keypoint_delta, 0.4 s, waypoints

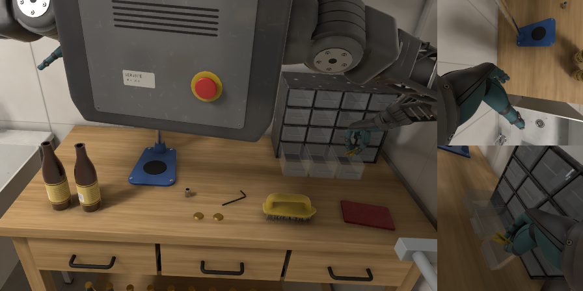R 508 600 977, 0 100 0, -60 0 80, 9, tips 15 33 124, 24 57 126, 6 57 125, -10 42 56. L -482 393 1013, -53 82 -23, -63 -56 -54, 96, tips 15 12 123, 21 -106 124, 4 -106 125, -13 -107 122. Base. Camera 1620, 3 53 85, 100 -6 0

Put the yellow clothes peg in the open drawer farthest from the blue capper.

R505506515497501508508501493t501513496i499493498m500495497r500500501 L500500500501500500501500500 B500500500
